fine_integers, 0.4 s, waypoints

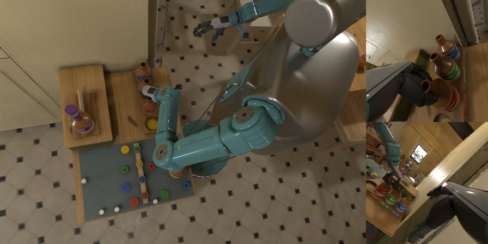R 354 -201 311, 33 34 -88, 62 63 48, 96, tips 15 -12 123, 21 106 124, 4 106 125. L 416 160 146, 0 2 -100, -100 -2 0, 36, tips 16 -20 124, 25 -70 125, 7 -72 126. Base. Camera 165 535 1194, 4 -33 -94, -83 -54 15
35403,-20129,31123,10924,26633,6785,9600,1502,-1208,12305,2121,10569,12423,406,10636,12531,41646,15956,14586,-22266,21925,234,3552,1592,-2040,12442,2509,-7021,12546,658,-7163,12593,0,0,0

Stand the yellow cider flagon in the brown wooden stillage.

35401,-20139,31130,10924,26634,6787,9600,1500,-1198,12308,2123,10560,12426,403,10630,12534,41651,15958,15430,-22268,21921,234,4918,1535,-1299,12441,2429,-8045,12548,660,-8073,12511,-20,17,0
